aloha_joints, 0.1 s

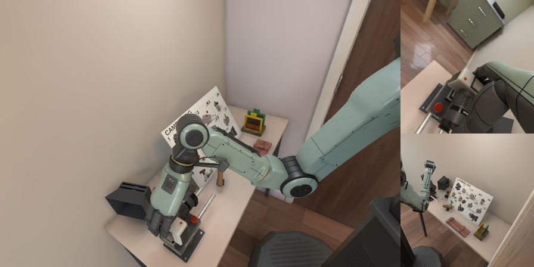R joints -88 23 109 18 -107 -49, 41 542 183, 23 5 -97, -78 60 -16, 115, tips 20 -17 146, 27 130 146, 6 129 147, -16 129 144. Torso joints 673. Base. Camera -256 440 704, 78 3 -63, -4 -99 -10
[-1.539, 0.398, 1.910, 0.317, -1.868, -0.860, 1.00, 0.020, -0.017, 0.146, 0.027, 0.130, 0.146, 0.006, 0.129, 0.147, -0.016, 0.129, 0.144, 0.673, 0.000, 0.000, 0.000]

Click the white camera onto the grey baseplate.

[-1.540, 0.400, 1.905, 0.315, -1.870, -0.860, 0.97, 0.014, 0.009, 0.148, 0.027, 0.108, 0.151, 0.006, 0.116, 0.148, -0.015, 0.116, 0.147, 0.673, 0.000, 0.000, 0.000]
